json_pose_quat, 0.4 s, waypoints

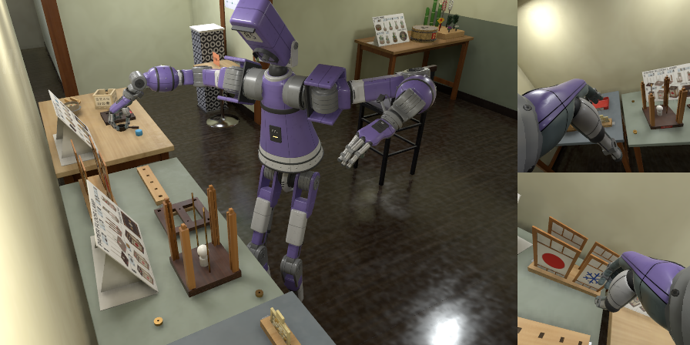R 206 -701 311, 0 1 -100, 77 -64 -1, 22, tips 15 29 124, 24 66 125, 6 66 124, -10 40 66. L 288 400 490, 17 -38 -91, -95 20 -26, 96, tips 15 12 123, 21 -106 124, 4 -106 125, -13 -107 122. Base. Camera 1375 747 1095, -73 -45 -51, -52 85 -2
{"right": {"position": [0.206, -0.701, 0.311], "rotation": [0.007, -0.904, -0.427, 0.000], "gripper": 0.022, "thumb": [0.015, 0.029, 0.124], "index": [0.024, 0.066, 0.125], "middle": [0.006, 0.066, 0.124], "ring": [-0.010, 0.040, 0.066]}, "left": {"position": [0.288, 0.400, 0.490], "rotation": [0.052, 0.598, -0.772, 0.208], "gripper": 0.096, "thumb": [0.015, 0.012, 0.123], "index": [0.021, -0.106, 0.124], "middle": [0.004, -0.106, 0.125], "ring": [-0.013, -0.107, 0.122]}, "base": [0.000, 0.000, 0.000]}

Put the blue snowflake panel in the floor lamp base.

{"right": {"position": [0.188, -0.724, 0.291], "rotation": [0.003, -0.906, -0.423, 0.001], "gripper": 0.024, "thumb": [0.015, 0.027, 0.124], "index": [0.024, 0.066, 0.126], "middle": [0.006, 0.067, 0.125], "ring": [-0.010, 0.040, 0.067]}, "left": {"position": [0.288, 0.401, 0.490]}}
